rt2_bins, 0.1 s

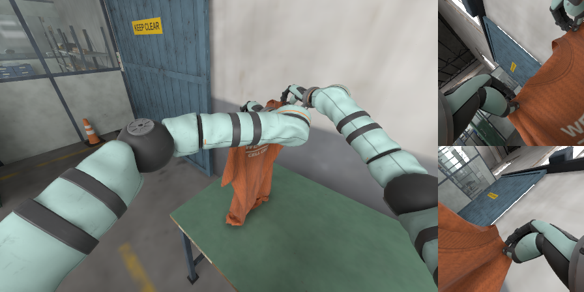R 757 -205 565, 63 23 -74, 70 25 67, 0, tips 14 36 102, 18 48 104, 3 48 104. L 598 -45 551, 59 31 -74, -66 -35 -67, 1, tips 12 -34 103, 17 -48 105, 3 -49 105. Base. Head 4 32. Camera 89 6 774, 84 6 -54, 7 -100 0

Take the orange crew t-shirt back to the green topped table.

0 129 130 128 128 128 128 255 128 128 128 128 128 128 128 128 128 129 130 128 128 128 128 255 128 128 128 128 128 128 128 128 128 120 120 128 128 128
